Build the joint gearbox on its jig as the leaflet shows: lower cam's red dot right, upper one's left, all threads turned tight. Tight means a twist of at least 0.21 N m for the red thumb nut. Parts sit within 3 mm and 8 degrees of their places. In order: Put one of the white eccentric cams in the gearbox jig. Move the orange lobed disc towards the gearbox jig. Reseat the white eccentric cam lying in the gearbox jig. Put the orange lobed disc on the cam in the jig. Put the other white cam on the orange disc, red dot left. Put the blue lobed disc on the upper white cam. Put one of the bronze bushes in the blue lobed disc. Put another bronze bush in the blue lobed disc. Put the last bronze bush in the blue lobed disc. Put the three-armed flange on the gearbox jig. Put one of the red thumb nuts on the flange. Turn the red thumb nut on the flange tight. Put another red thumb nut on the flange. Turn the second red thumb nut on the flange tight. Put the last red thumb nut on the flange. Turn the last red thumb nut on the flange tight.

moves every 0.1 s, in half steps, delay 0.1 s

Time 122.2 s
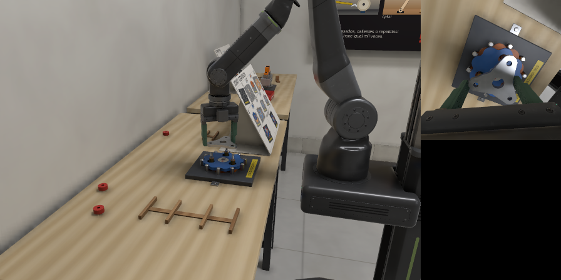C521 R508604505500600500597500525083e560471486

hold
hold
hold
hold
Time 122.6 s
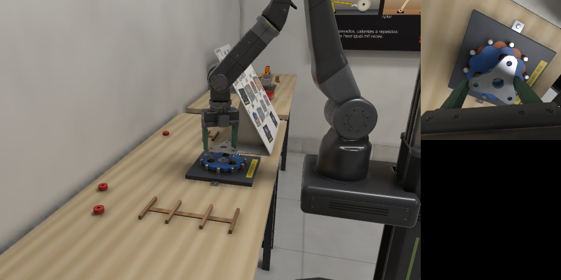C521 R508607505500600499597500526083e558472487

R502500502
hold
R502500502
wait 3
R500500500
R500504498502498500500
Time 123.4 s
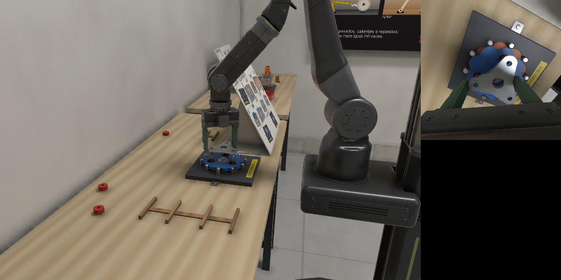C521 R509607505500600499597500526083e558472487

R502508498
R502508500500500502500
R502508500
R502508500
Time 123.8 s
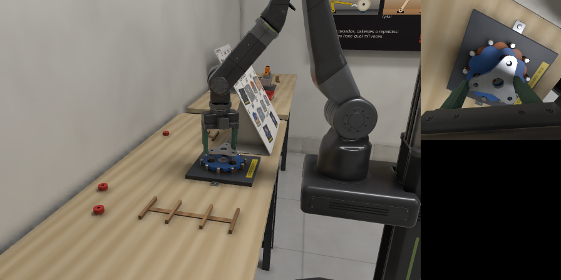C521 R508609505499600500596501526083e556473486

R502508500
R502508500
R502508500
R502508500
